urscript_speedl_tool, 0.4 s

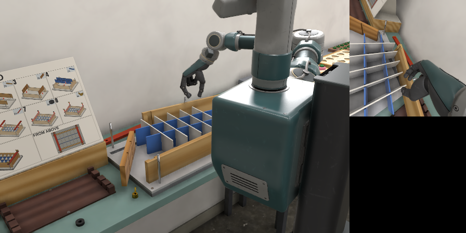R 60 523 1289, 7 99 -12, -97 10 24, 26, tips 15 26 124, 23 67 125, 6 67 125, -10 40 66, -22 39 60. Base. Camera 660, -1 43 90, 100 3 0

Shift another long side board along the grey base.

speedl(in_tool([-0.087, 0.027, -0.015, 0.04, 0.05, 1.18]), a=5)
rq_move(185)
set_thumb([0.000, 0.000, 0.000])
set_index([0.000, 0.000, 0.000])
set_middle([0.000, 0.000, 0.000])
set_ring([0.000, 0.000, 0.000])
set_little([0.000, 0.000, 0.000])
set_base([0.000, 0.000, 0.000])
